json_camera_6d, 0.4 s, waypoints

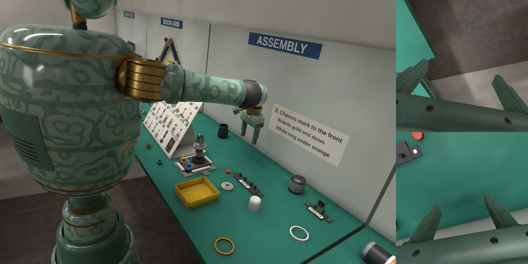R 231 25 1141, -8 90 44, -43 -43 80, 74. L -538 -191 1307, -8 89 44, -99 -11 4, 110. Base. Camera 623, 8 -90 -44
{"right": {"position": [0.231, 0.025, 1.141], "rotation": [-0.899, 0.125, -0.419, -0.430, -0.427, 0.795], "gripper": 0.074}, "left": {"position": [-0.538, -0.191, 1.307], "rotation": [-0.086, 0.435, -0.897, -0.993, -0.110, 0.041], "gripper": 0.110}, "base": [0.000, 0.000, 0.000]}

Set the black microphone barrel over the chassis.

{"right": {"position": [0.230, 0.024, 1.144], "rotation": [-0.899, 0.124, -0.421, -0.431, -0.427, 0.795], "gripper": 0.074}, "left": {"position": [-0.538, -0.191, 1.309], "rotation": [-0.085, 0.433, -0.897, -0.993, -0.111, 0.041], "gripper": 0.110}, "base": [0.031, 0.011, 0.103]}
